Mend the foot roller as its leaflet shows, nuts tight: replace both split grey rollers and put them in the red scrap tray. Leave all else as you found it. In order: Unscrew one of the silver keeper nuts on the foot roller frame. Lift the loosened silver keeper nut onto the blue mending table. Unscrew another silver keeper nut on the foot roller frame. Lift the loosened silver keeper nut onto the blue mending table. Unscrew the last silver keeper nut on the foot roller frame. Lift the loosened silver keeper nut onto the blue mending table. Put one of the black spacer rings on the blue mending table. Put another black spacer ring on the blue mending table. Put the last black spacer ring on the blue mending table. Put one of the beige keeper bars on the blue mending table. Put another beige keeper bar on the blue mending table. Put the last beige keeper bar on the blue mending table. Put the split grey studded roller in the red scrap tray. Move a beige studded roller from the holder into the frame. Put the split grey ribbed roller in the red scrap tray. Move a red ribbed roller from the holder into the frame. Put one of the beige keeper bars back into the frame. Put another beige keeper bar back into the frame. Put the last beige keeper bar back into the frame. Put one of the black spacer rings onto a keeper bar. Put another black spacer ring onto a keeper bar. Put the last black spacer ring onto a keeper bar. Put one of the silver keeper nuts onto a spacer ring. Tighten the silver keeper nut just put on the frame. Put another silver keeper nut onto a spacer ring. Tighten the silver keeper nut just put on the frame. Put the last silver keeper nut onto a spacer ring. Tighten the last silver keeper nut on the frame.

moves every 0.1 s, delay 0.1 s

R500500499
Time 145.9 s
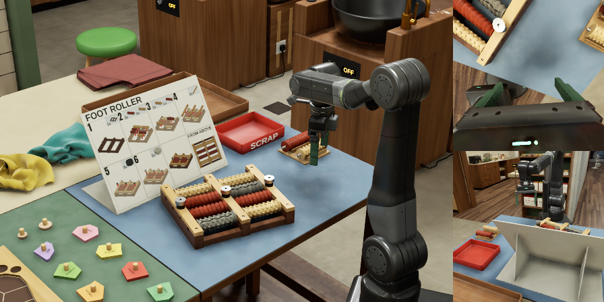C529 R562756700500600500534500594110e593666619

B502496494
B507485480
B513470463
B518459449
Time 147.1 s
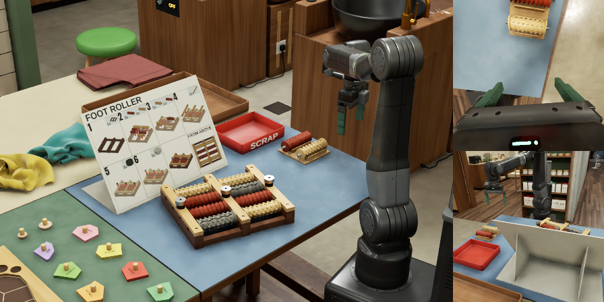C529 R591756743500600500558500581110e599666657

hold
hold
hold
R490497492500512500460
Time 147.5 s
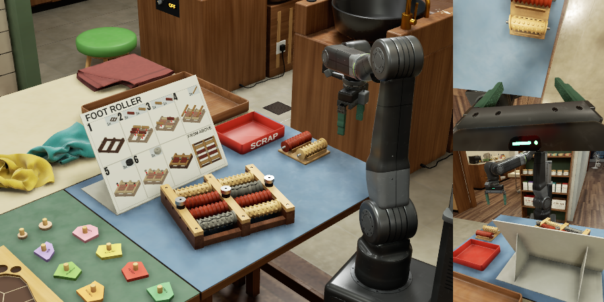C529 R591756743500600500558500582110e599666657

R479495484500526500460
R468495476500537500460
R460497470500544500500
R456499467500547500466
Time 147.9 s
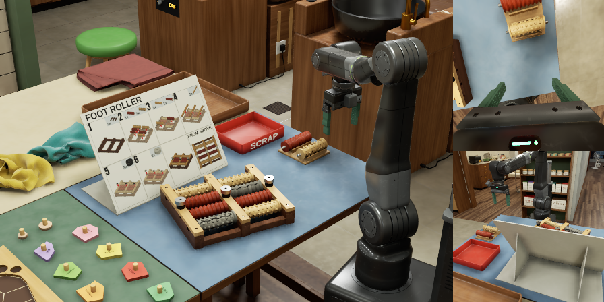C529 R578754734501600500591499541078e600665649

R456500466500548501500
R456501467500548501500
R455502467500548501500
R455503467500549501500
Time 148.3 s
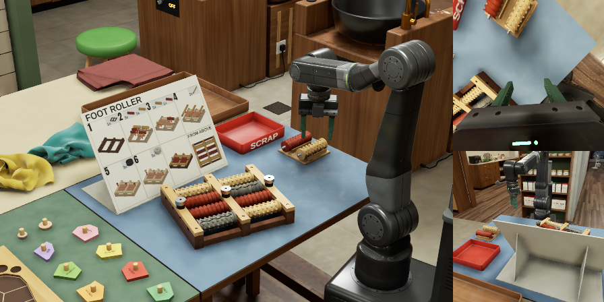C529 R560754721501600501598499478066e602665645

R455504467499549501500
R455505467499548501500
R456508467500548501500
R458511468500547501500
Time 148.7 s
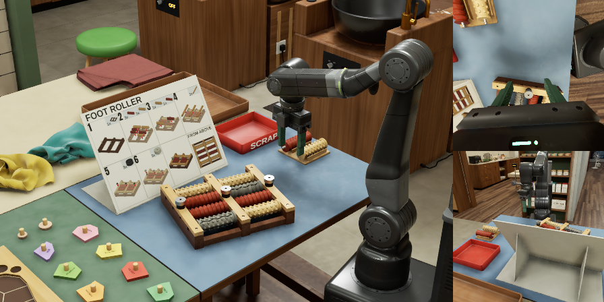C529 R541756706501600501557500418066e602665645

R465515474500540501500
R474517482499530501500
R486511490499517501500
hold
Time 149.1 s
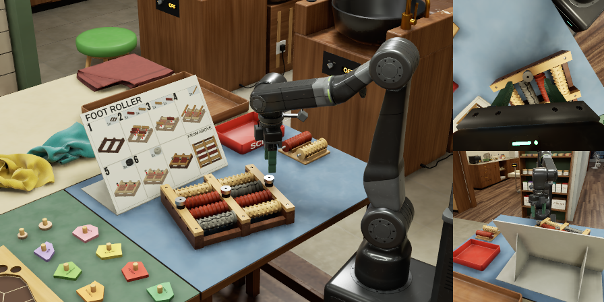C529 R527763696501600500505500400066e595665648

R500500500
hold
R500502500
R502515502
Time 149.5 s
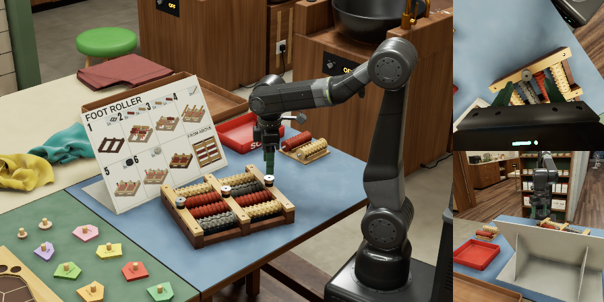C529 R527764696500600500504500400066e595665648

R503527505
R502526504500501500500
R501518501
R501512499
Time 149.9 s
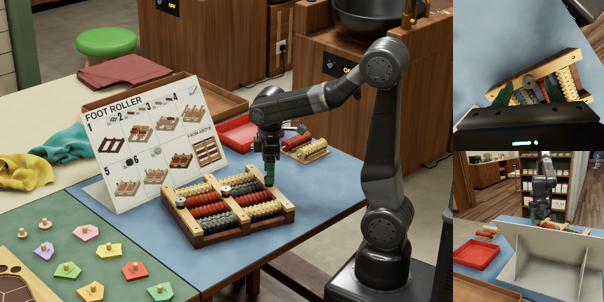C529 R527774697500600500503500400066e590666650

R501508499500500501460
R500504500500500500460
R500501500500500500460
R500500500500499500460
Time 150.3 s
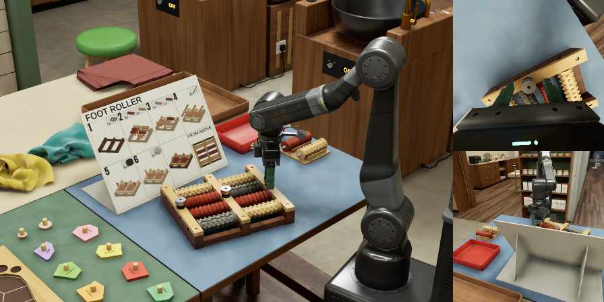C529 R527776697500600500503500400040e589666651

R501499500500499500477
hold
hold
hold
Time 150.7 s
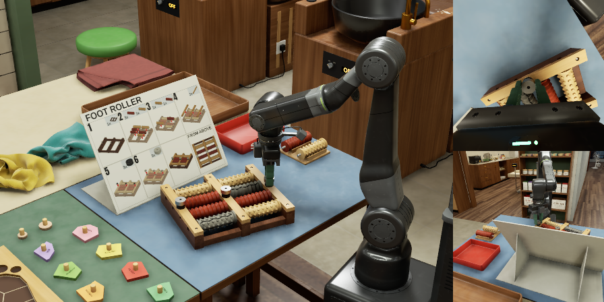C529 R527776697500600500504500400027e589666651

hold
hold
hold
hold
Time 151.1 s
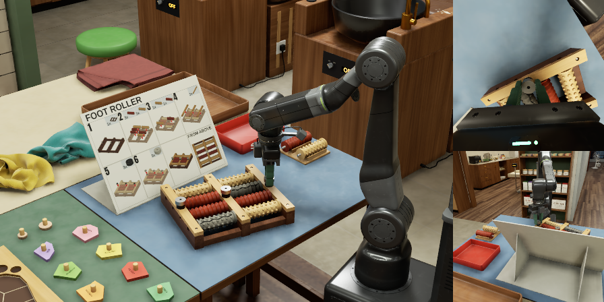C529 R527776697500600500504500400027e589666651

hold
R500499500501497500500
R500499500501477500500
R500499500500455500500
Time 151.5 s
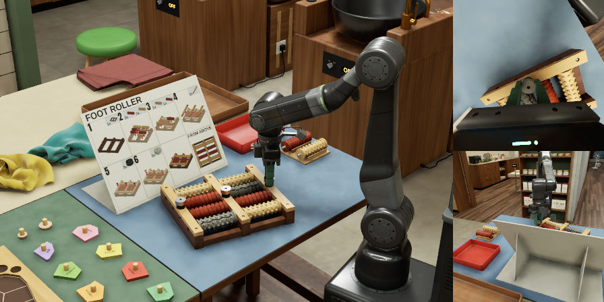C529 R527776697500600500519500402027e589666651

R500499500500445501500
R500499500500444501500
R500499500500444501500
R500499500500444501500
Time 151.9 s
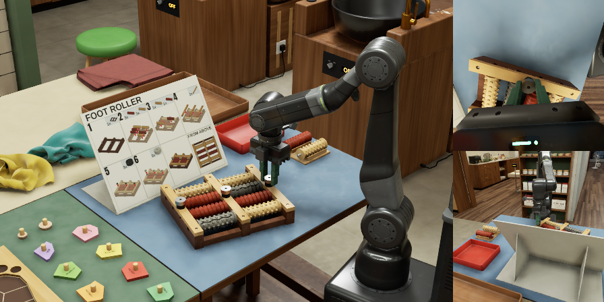C529 R527776697500600500586500449027e589666651

R500499500500444501500
R500499500500444501500
R500499500500444501500
R500499500500444501500
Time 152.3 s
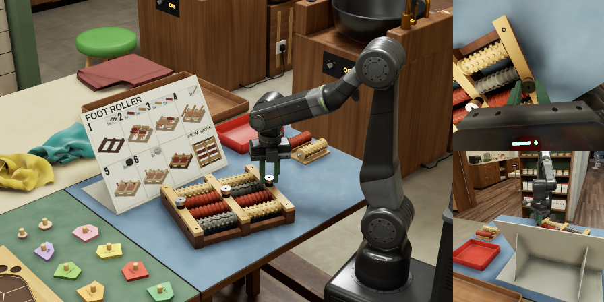C529 R527776697500600500595500533027e589666651

R500499500500444501500
R500499500500444500500
R500499500500444500500
R500499500500444500500
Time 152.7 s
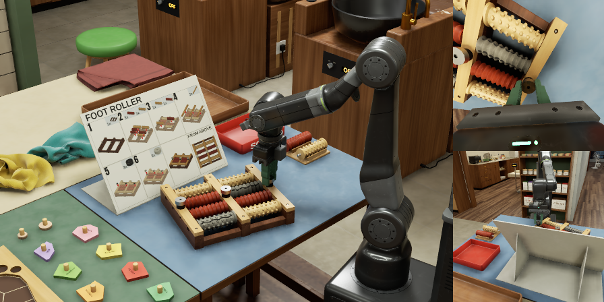C529 R527776697500600500537500593027e589666651

R500499500500444500500
R500499500500444500500
R500499500500444500500
R500499500500445500500
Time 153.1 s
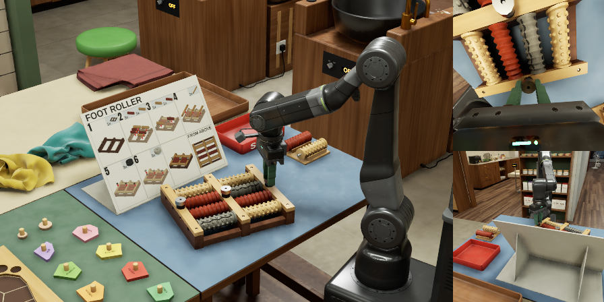C529 R527776697500600500454500589027e589666651

R500499500500445500500
R500499500500444500500
R500499500500444500500
R500499500500444500500
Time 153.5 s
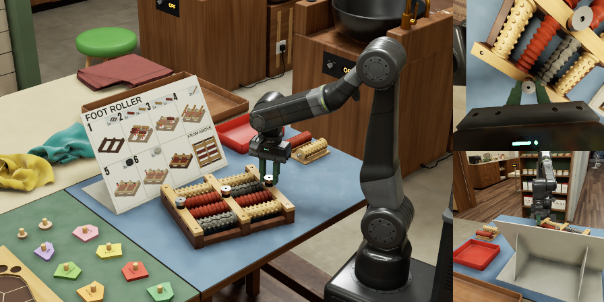C529 R527776697500600500403500523027e589666651

R500499500500444500500
R500499500500444500500
R500499500500444500500
R500499500500448500510
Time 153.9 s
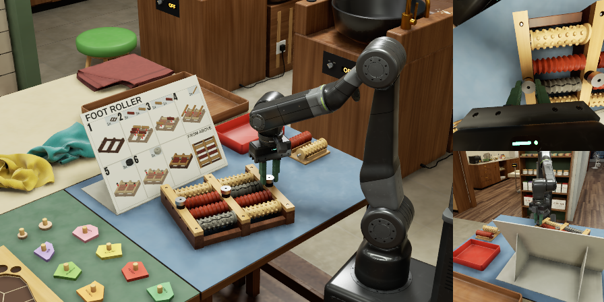C529 R527776697500600500413500451027e589666651

R500499500500468500500
R500499500500489500500
hold
hold
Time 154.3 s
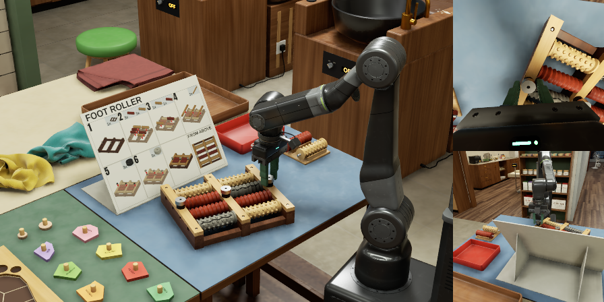C529 R527776697500600500439500421037e589666651

R501500500
R501500500500504500500
R501500500500523500500
R501500500500544500500
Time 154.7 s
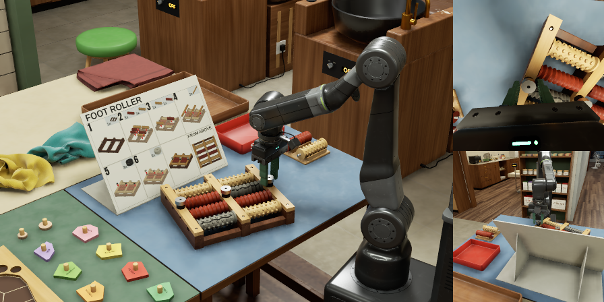C529 R527776697500600500433500426037e589666651

R500500500500553500500
R500499499500555500500
R500499499500555500500
R501500500500555500500
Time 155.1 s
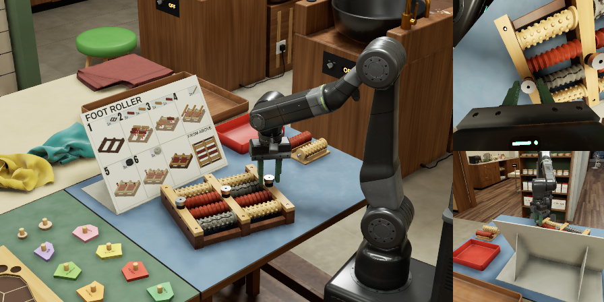C529 R527776697500600500400500507037e589666651

R501500500500555500500
R500500500500555500500
R500499500500555500500
R500499500500555500500
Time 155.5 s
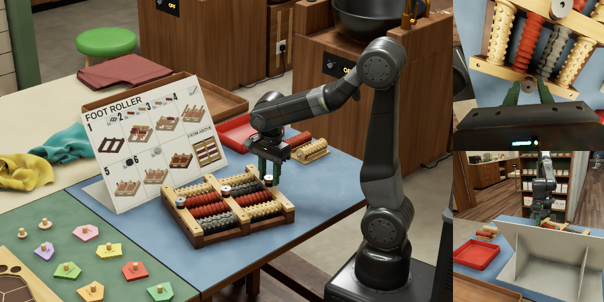C529 R527776697500600500431499573037e589666651

R500500500500555500500
R500500500499555500500
R501500500499555500500
R501500500500555500500
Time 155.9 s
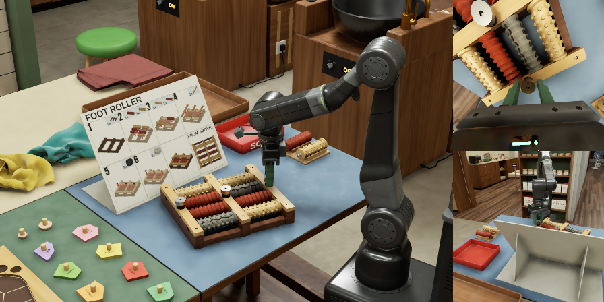C529 R527776697500600500519500598037e589666651

R500500499500555500500
R500499499500555500500
R500499500500555500500
R500500500500555500500
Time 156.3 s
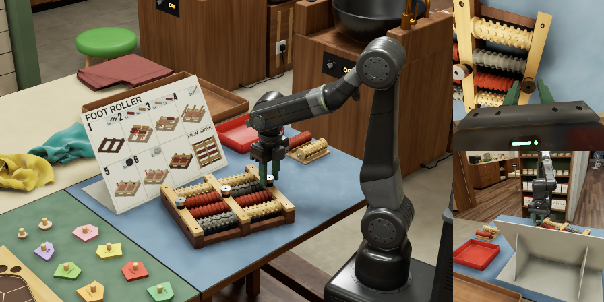C529 R527776697500600500580500559037e589666651

R501500500500555500500
R501500500500555500500
R501499500500555500500
R500499500500555501500
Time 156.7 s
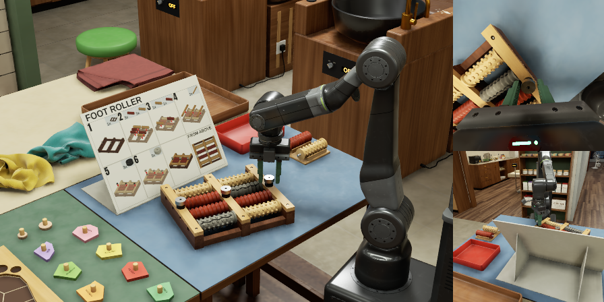C529 R528776697500600500595500469037e589666651

R500500500500554501500
R500500499500554500500
R500500499500555500500
R500500500500552500480
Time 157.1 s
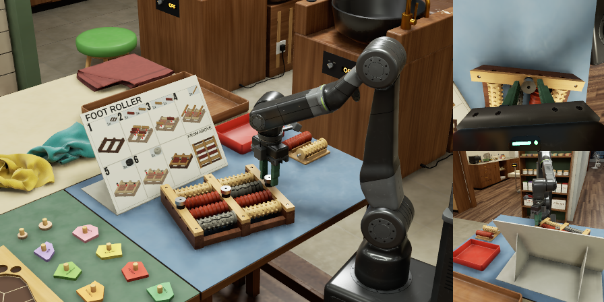C529 R527776697500600500540500408037e589666651

R501500500500532500500
hold
R500499500500501500500
hold
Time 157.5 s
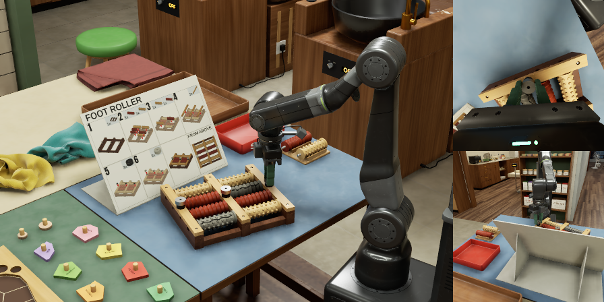C529 R527776697500600500513500401027e589666651

hold
R500499500500476500500
R500499500500453500500
R500499500500446500500
R500499500500445500500
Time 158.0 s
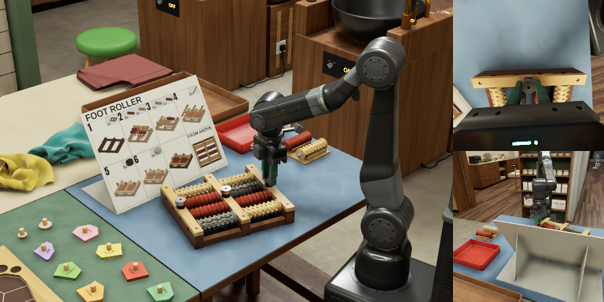C529 R527776697500600500564500423027e589666651

R500499500500445500500
R500499500500445500500
R500499500500445500500
R500499500500445500500
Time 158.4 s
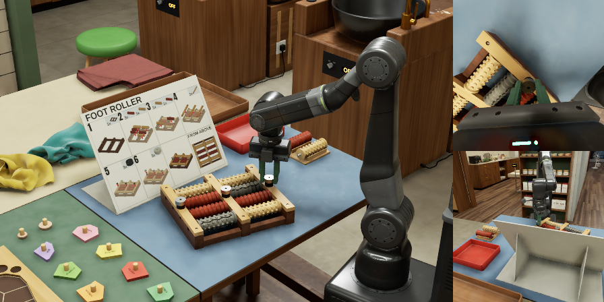C529 R527776697500600500600500497027e589666651

R500499500500445500500
R500499500500445500500
R501499500500445500500
R501499500500445500500
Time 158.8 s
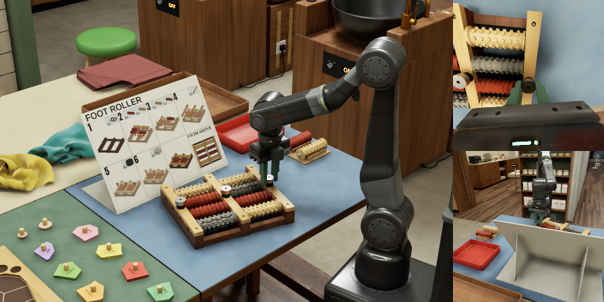C529 R527776697500600500569500573027e589666651

R501499500500445500500
R501499500500445500500
R500499500500445500500
R500499500500445500500
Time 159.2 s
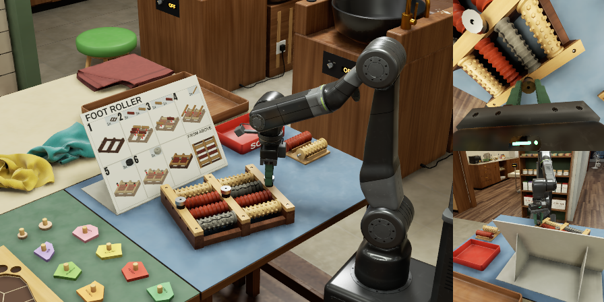C529 R527776697500600500491500600027e589666651

R500499500500445500500
R501499500500445500500
R501499500500445500500
R501499500500445500500
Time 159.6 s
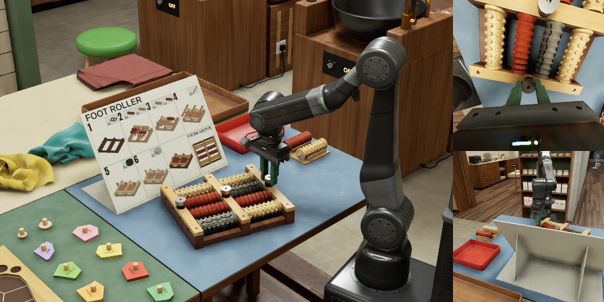C529 R527776697500600500420500559027e589666651

R500499500500445500500
R500499500500445500500
R500499500500445500500
R500499500500445500500
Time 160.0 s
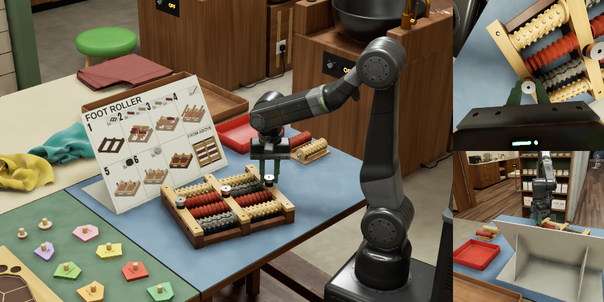C529 R527776697500600500402500479027e589666651

R500499500500445500500
R500499500500449500510
R500499500500469500500
R500499500500489500500
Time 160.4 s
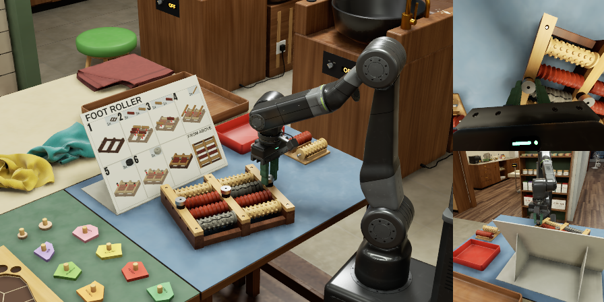C529 R527776697500600500438500422027e589666651

hold
hold
R501500500
R501500500500504500500
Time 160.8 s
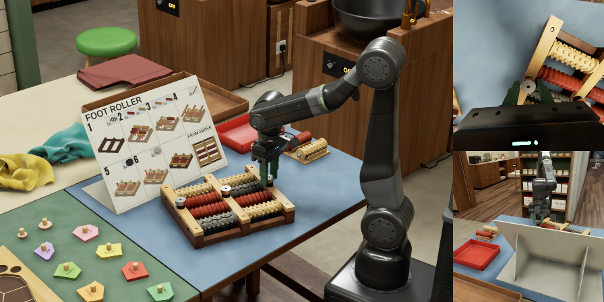C529 R527776697500600500439500421037e589666651

R501500500500524500500
R501500500500545500500
R500500500500553500500
R500500499500554500500
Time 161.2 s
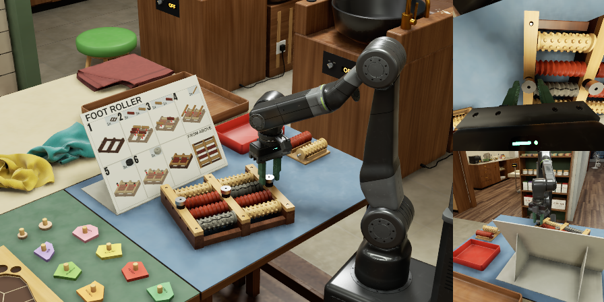C529 R527776697500600500406500466037e589666651

R500499499500555500500
R501499500500555500500
R500500500500555500500
R500500500500555500500
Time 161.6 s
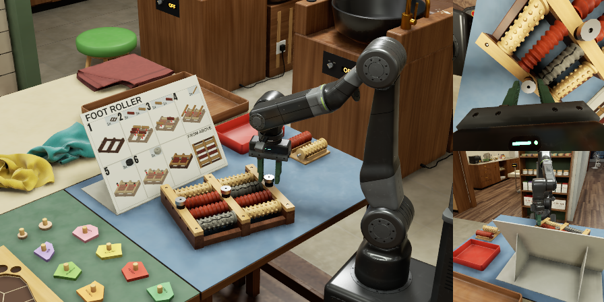C529 R527776697500600500412500548037e589666651

R500500500500555500500
R501499500500555500500
R501499500500555500500
R500500500500555500500
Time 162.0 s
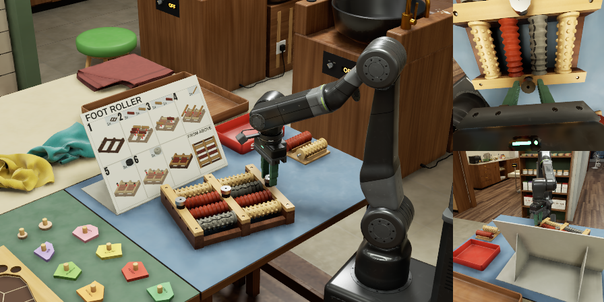C529 R528776697500600500477500597037e589666651

R500500500500555500500
R500500499500555500500
R501500499500555500500
R501500500500555500500
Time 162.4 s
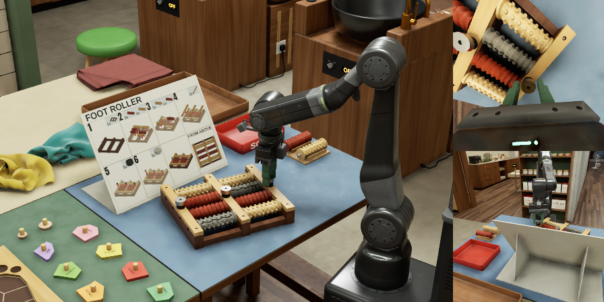C529 R527776697500600500558500581037e589666651

R500499500500555500500
R500499500500555500500
R500500500500555501500
R500500500500555501500
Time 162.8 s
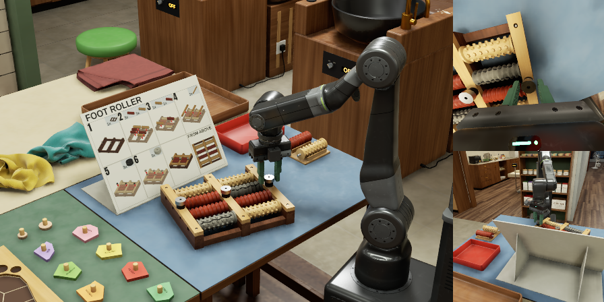C529 R527776697500600500599500510037e589666651

R501499500500554500500
R501499500499554500500
R500500500500555500500
R500500500500555500500
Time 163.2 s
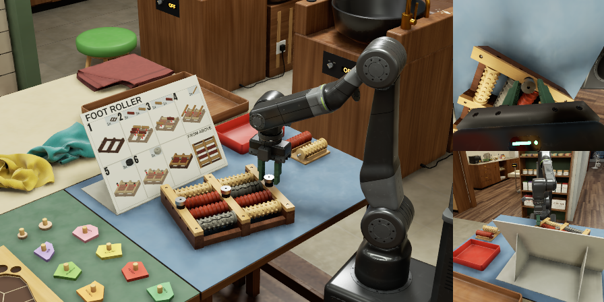C529 R527776697500600500574500433037e589666651

R500500499500555500500
R501500499500551500480
R500500500500532500500
hold
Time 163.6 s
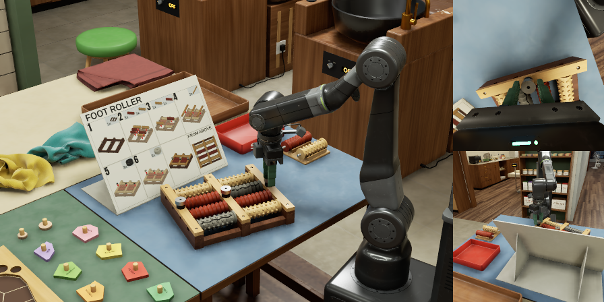C529 R527776697500600500514500401037e589666651

hold
hold
R501499500
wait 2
R501499500501477501500
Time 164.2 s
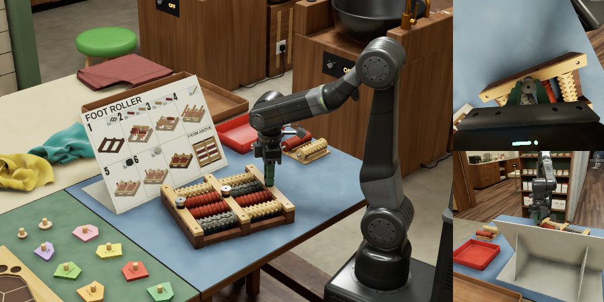C529 R527776697500600500513500401027e589666651

R501499500501453501500
R501499500500445500500
R501499500500445500500
R501499500500445500500
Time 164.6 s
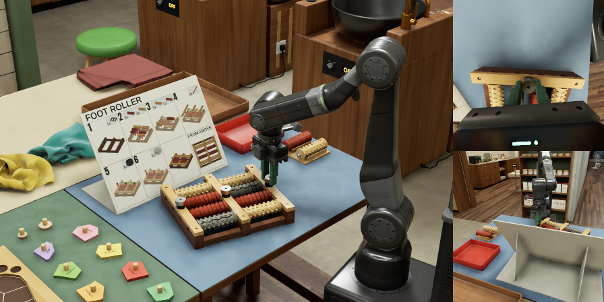C529 R527776697500600500572500430027e589666651

R501499500500445500500
R501499500500445501500
R500499500500445501500
R500499500500445501500
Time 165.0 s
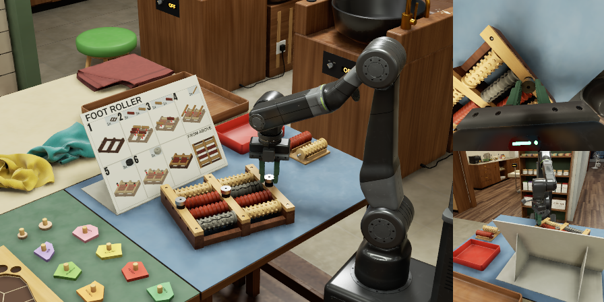C529 R527776697500600500600500507027e589666651

R500499500500445501500
R500499500500445501500
R500499500500445501500
R500499500500445501500
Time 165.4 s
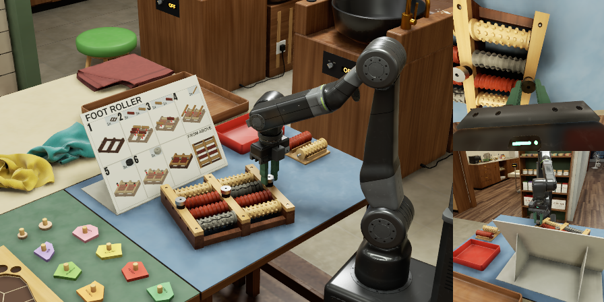C529 R528776697500600500561500579027e589666651

R500499500500445500500
R500499500500445500500
R500499500500445500500
R500499500500445500500
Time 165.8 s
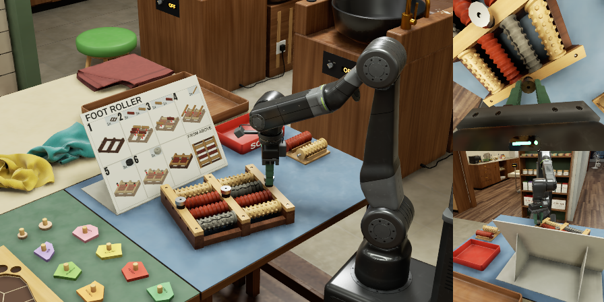C529 R528776697500600500481500598027e589666651

R500499500500445500500
R500499500500445500500
R500499500500445500500
R500499500500445500500
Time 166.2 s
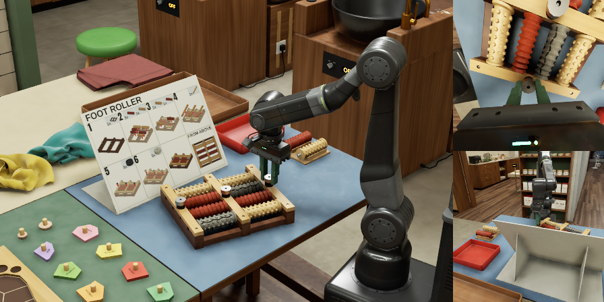C529 R527776697500600500420500560027e589666651

R500499500500445500500
R500499500500445500500
R500499500500445500500
R501499500500445500500
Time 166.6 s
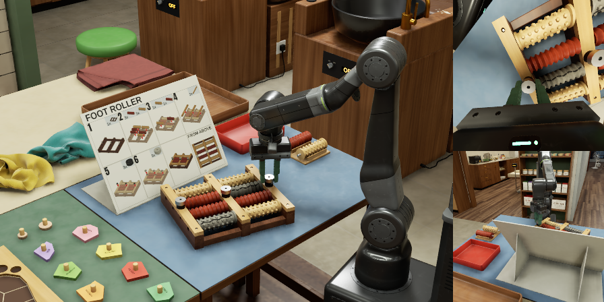C529 R527776697500600500405500469027e589666651

R501499500500449500510
R501499500500468500500
R501499500500489500500
hold
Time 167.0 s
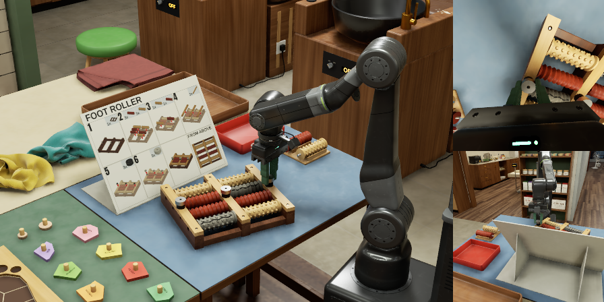C529 R527776697500600500439500421037e589666651

R500500499500504500500
R500500499500522500500
R500500500500541500500
R501500500500550500500
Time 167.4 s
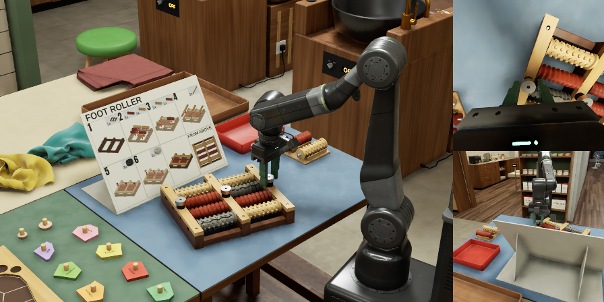C529 R527776697500600500428500430037e589666651

R501500500500551500500
R500499500500551500500
R500499500500551500500
R500500500500551500500
